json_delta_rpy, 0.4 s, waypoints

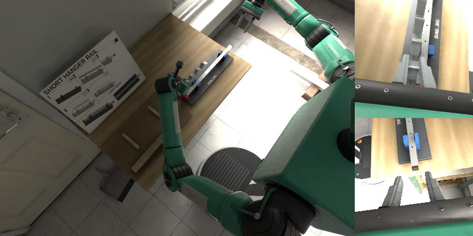R 561 -552 129, 0 71 -71, 100 0 0, 40. L 592 -111 112, -1 -69 -73, -100 1 1, 18. Base. Camera 297 324 1006, 22 -27 -94, -77 -63 0

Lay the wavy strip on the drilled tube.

{"right": {"position": {"x": 0.0, "y": 0.1, "z": 0.2}}, "left": {"position": {"x": -2.1, "y": -122.3, "z": -3.2}, "rotation": {"roll": -0.3, "pitch": -0.3, "yaw": 0.4}, "grip": 0.00}}
